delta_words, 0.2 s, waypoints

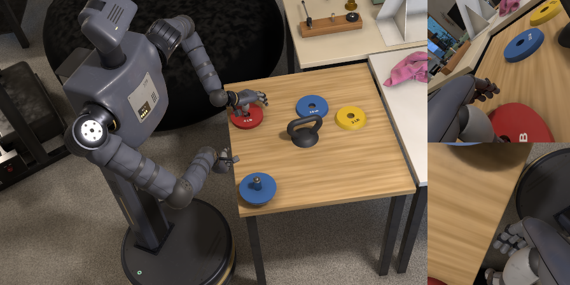R -182 1626 1311, 25 37 89, -6 93 -37, 34, tips 15 22 124, 21 71 125, 4 71 125, -13 71 122, -27 74 109. L -55 1610 1527, 21 97 14, -84 25 -48, 81, tips 7 -3 125, 21 -99 125, 4 -99 125, -13 -100 121, -28 -99 105. Base. Camera 1640, -11 76 64, 99 14 0

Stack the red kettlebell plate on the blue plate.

R up 1 near 1 close 1t500500500i500500500m500500499r500499500l500500500 L left 2 down 1 near 64 tipnear 1 cw 21 open 14t519522495i500500500m500500500r500500500l500501500 B500500499
